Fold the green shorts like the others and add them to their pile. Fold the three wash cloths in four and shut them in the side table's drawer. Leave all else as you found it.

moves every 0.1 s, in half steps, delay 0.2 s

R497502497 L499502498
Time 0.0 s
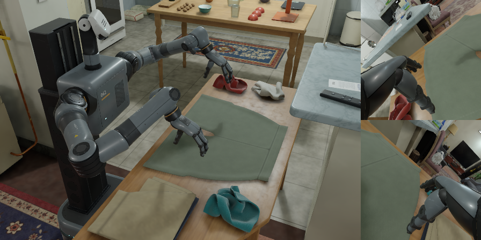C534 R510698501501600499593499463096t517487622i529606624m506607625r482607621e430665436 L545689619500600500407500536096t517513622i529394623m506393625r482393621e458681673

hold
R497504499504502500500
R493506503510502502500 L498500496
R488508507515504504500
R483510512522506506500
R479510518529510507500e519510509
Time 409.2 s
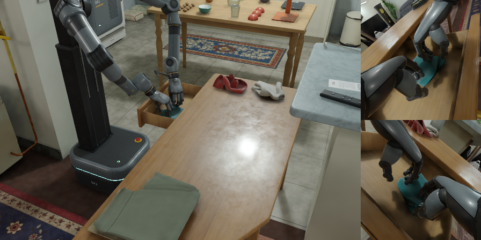C534 R477748640503599510598500480031t516523624i526570625m506572624r485570621e416645580 L489749661491599496459500591032t517477624i526429624m506427624r485430621e486639747

R504458494 L504458500
R508458492 L506458499
R511458491 L508458499e520450487
R511464491 L508464499e517458484
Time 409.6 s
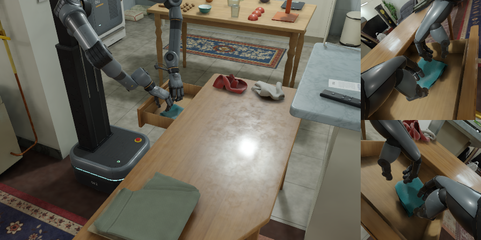C534 R477740639502599510598500480030t516523624i526570625m506571624r485570621e417639577 L490740661491599495459500591030t517477624i526430624m506430624r485430621e489631747

R511470491 L508472499e512466488
R505484498 L504486500e507482490
Le504490494
hold
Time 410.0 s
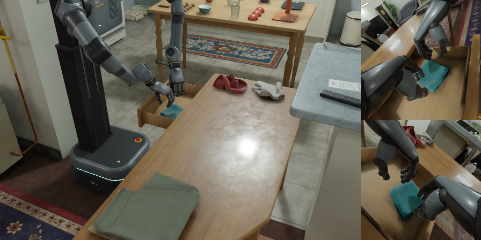C534 R479732636503599510598500480030t516523624i526570625m506571624r485570621e417634574 L491733660491599495459501591030t517477624i526430624m506430624r485430621e492622746

hold
R499490507499496498500t500496499i500504500m500503500r500504500 L508486508502504499500t500506500i501494500m500494500r499494500
R496478515498494496500e502484495 L517470514502508499500
R494466522498490496500t500497500 L527454521502510499500
R494460531498486495500 L531446526502514499500
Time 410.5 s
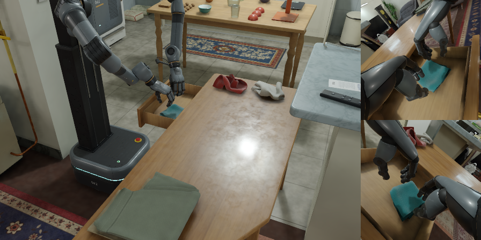C534 R479732637503599510598499481031t516523624i526571625m506571624r485571621e417633573 L492732661491599496460500592032t517478624i526430624m506429624r485429621e493620746

R495458537497484493500 L537442525503516497500
R496456541497482493500 L539442520503518497500
R500458544499482492500e514480503 L539450509504518498500
R503462547499482492500 L539460500504518498500
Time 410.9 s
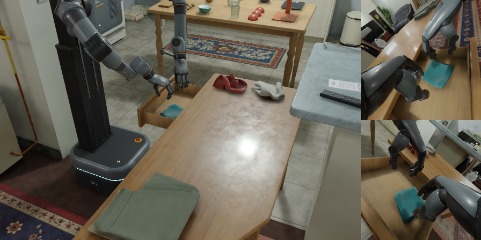C534 R478723643506599509599495490037t516520624i526574625m506574624r485574621e418629572 L498720665492600499469499595041t517483624i526424624m506424624r485424621e492610752

R509468551497482493500 L538470492504518498500
R512472553497480493500 L537474486503518497500
R513476555498478490500e523494518 L538476483503518497500
R515476559498478490500e527492523 L540478481503518497500
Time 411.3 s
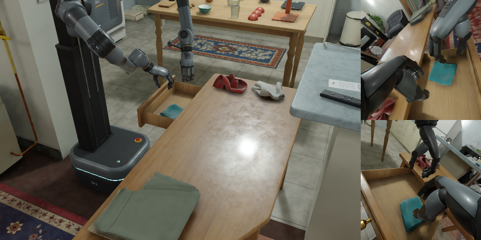C534 R479714654512599508599488506037t516520624i526574625m506574624r485574621e424625575 L508710665494600503484497599042t517483624i526424624m506424624r485424621e493603752

R517478564496478491500e530496528 L541482478503518497500
R521482567496478491500e531496530 L542484475503518497500
R522486565498480490500e530498533 L537488475504516498500
R521490558499482492500 L535492476503514497500
